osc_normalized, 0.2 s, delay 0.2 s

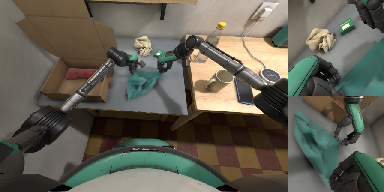R 548 -107 44, 0 0 -100, 26 96 0, 0, tips 16 42 122, 20 55 126, 5 40 122, -13 47 121, -28 49 109. L 569 63 26, 1 -1 -100, -95 31 -1, 24, tips 15 -28 124, 21 -66 125, 4 -67 125, -13 -67 122, -28 -69 110. Base. Head 0 55. Camera 128 0 543, 46 0 -89, 0 -100 0

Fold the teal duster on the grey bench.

[0.000, 0.000, 0.000, 0.000, 0.000, 0.000, 0.99, 0.000, 0.000, 0.000, 0.000, 0.000, 0.000, 0.000, 0.000, 0.000, 0.000, 0.000, 0.000, 0.000, 0.000, 0.000, -0.004, 0.001, -0.023, 0.000, 0.000, 0.000, 0.50, 0.000, 0.000, 0.000, 0.000, 0.000, 0.000, 0.000, 0.000, 0.000, 0.000, 0.000, 0.000, 0.000, 0.000, 0.000, 0.000, 0.000, 0.000, 0.000, 0.000]
